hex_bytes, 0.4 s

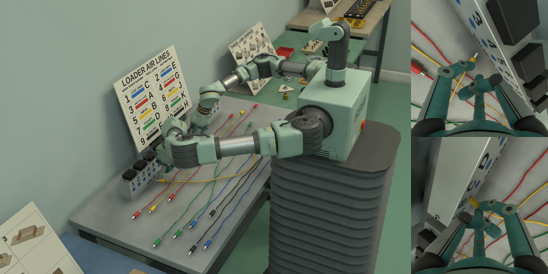R -105 1106 1745, -31 93 18, 82 36 -45, 14, tips 0 28 100, 8 3 142, -8 3 143. L -231 1108 1497, -30 93 21, -78 -36 51, 28, tips 0 -28 102, 16 -9 147, -16 -10 147. Base. Camera 1160, -3 54 84, 100 5 0

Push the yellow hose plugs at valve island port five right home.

7FF80D7FB800800800E388008008008008008008008008008007FD7FA800800800CDD800800800800800800800800800800800800
